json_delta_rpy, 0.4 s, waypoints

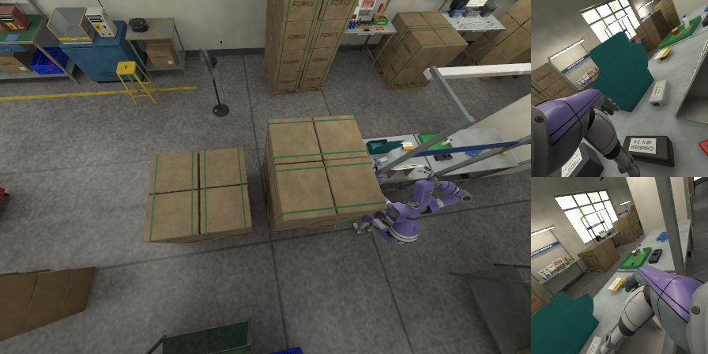R 485 -248 358, 81 26 -52, 29 -96 -3, 96, tips 15 -12 123, 21 106 124, 4 106 125, -13 107 122. L 693 113 155, 24 -15 -96, -79 55 -28, 96, tips 15 12 123, 21 -106 124, 4 -106 125, -13 -107 122. Base. Camera 36 1743 2059, 35 -13 -93, -18 -98 6

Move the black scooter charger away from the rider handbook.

{"right": {"position": {"x": 0.1, "y": 0.0, "z": -0.1}}, "left": {"position": {"x": 35.7, "y": -15.4, "z": -66.3}, "rotation": {"roll": 14.3, "pitch": -6.9, "yaw": -23.6}}}
